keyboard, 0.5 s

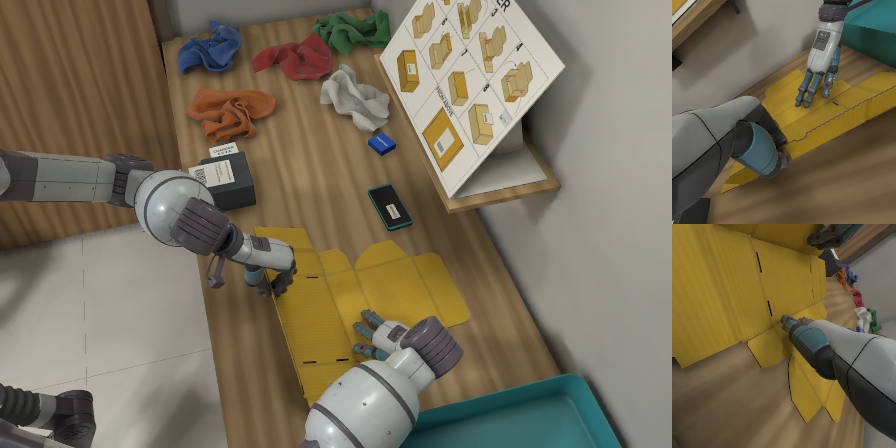R 136 1236 629, 29 95 6, -61 14 78, 37, tips 72 128 92, 37 180 116, 6 192 123. L -134 1132 743, -3 100 -1, -94 -3 -34, 0, tips 21 -48 152, 27 -66 154, 6 -67 154. Base. Camera 1239, 0 78 63, 100 0 0

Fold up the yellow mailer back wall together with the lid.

R> x16 index 0 -2 1 middle 0 -1 1 L> d76 r51 w23 k6 j14 thumb 0 1 1 index 0 1 -1
